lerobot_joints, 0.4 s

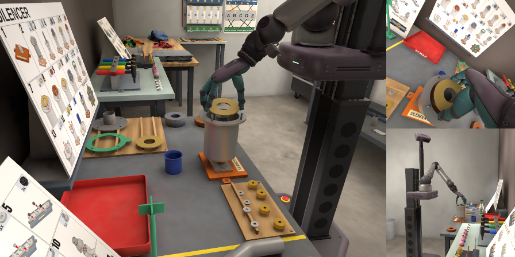R joints -91 57 -62 131 -53 -21 113, 405 184 200, 0 0 -100, 100 -3 0, 86, tips 15 -3 125, 21 98 126, 4 98 125, -13 95 121, -28 96 107. Torso joints 781. Base. Camera 601 894 469, -14 -90 -42, -99 14 2
{"j1.pos": -90.6, "j2.pos": 57.5, "j3.pos": -61.6, "j4.pos": 131.2, "j5.pos": -53.4, "j6.pos": -21.3, "j7.pos": 113.5, "grip.pos": 90, "thumb_x.pos": 14.9, "thumb_y.pos": -3.0, "thumb_z.pos": 124.7, "index_x.pos": 20.7, "index_y.pos": 98.1, "index_z.pos": 126.5, "middle_x.pos": 3.7, "middle_y.pos": 98.2, "middle_z.pos": 125.1, "ring_x.pos": -12.8, "ring_y.pos": 94.8, "ring_z.pos": 121.4, "little_x.pos": -28.2, "little_y.pos": 95.9, "little_z.pos": 106.6, "t1.pos": 781.1, "forward.pos": 0.0, "left.pos": 0.0, "turn_left.pos": 0.0}

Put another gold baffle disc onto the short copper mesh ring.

{"j1.pos": -90.3, "j2.pos": 58.4, "j3.pos": -61.4, "j4.pos": 131.0, "j5.pos": -52.8, "j6.pos": -21.9, "j7.pos": 113.2, "grip.pos": 74, "thumb_x.pos": 15.1, "thumb_y.pos": 10.5, "thumb_z.pos": 126.1, "index_x.pos": 19.7, "index_y.pos": 95.0, "index_z.pos": 126.5, "middle_x.pos": 4.5, "middle_y.pos": 93.5, "middle_z.pos": 125.0, "ring_x.pos": -12.7, "ring_y.pos": 94.7, "ring_z.pos": 121.4, "little_x.pos": -28.2, "little_y.pos": 96.6, "little_z.pos": 106.0, "t1.pos": 781.1, "forward.pos": 0.0, "left.pos": 0.2, "turn_left.pos": 0.0}
